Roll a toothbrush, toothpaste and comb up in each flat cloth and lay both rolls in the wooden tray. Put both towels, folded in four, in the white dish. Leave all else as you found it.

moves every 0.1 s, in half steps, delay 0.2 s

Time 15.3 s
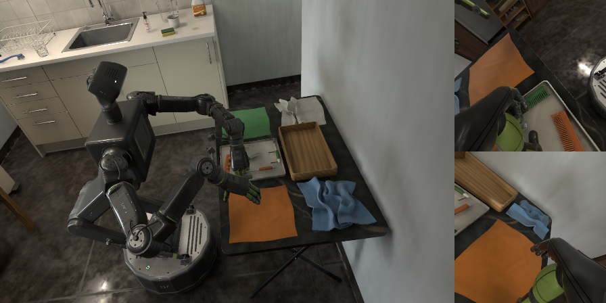C541 R480727441499600501600501501096t515488623i521606624m504606625r487607622l472604602e406705389 L474753501499597526494474597024t516480606i516426608m506456575r490460566l478461560e442710578

L498498514
L498498514
L498498514
L499498510
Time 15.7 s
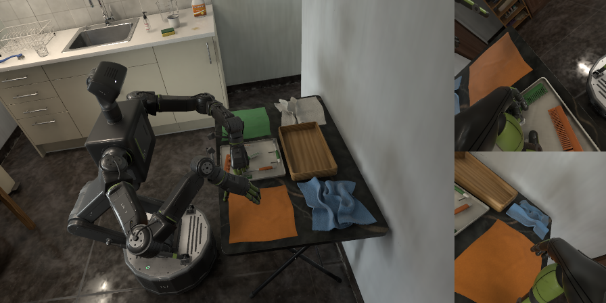C541 R480727441499600501600501501096t515488623i521606624m504606625r487607622l472604602e406705389 L474753504499597526494474596024t516480606i516426607m506456575r490460566l478461560e441711580

hold
hold
L497484500497500500500t499506503i499494503
L497470500494500500500t499510511i498486516e502486507
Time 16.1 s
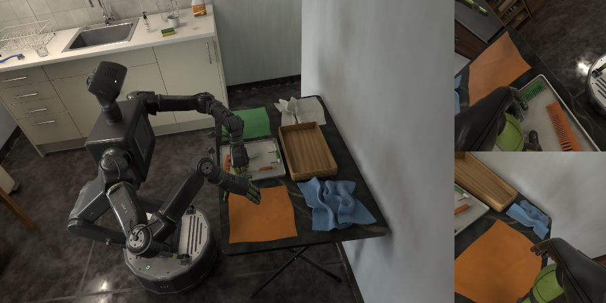C541 R480727441499600501600501501096t515488623i521606624m504606625r487607622l472604602e406705389 L474753505499597526494474596024t516480606i516426607m506456575r490460566l478461560e441711581

L499470501493500499500t499514516i499489516e502484510
L499478499493500499500i500494510
L499486499493500499500t500505506i501498502
L500492497494500500500i500498501
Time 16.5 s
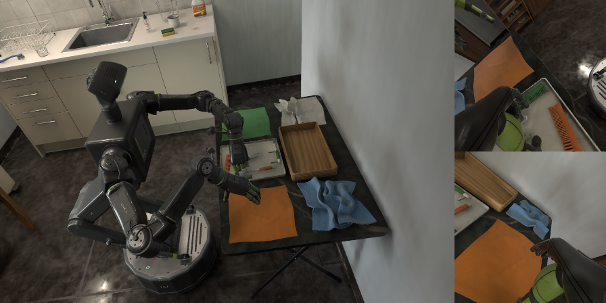C541 R480727441499600501600501501096t515488623i521606624m504606625r487607622l472604602e406705389 L474748505499598522494478597043t515492620i515412623m506456575r490460566l478461560e441709583

L498498496
L497498494496500499500t500501500
L497496497496500499500
L497496497494500500500
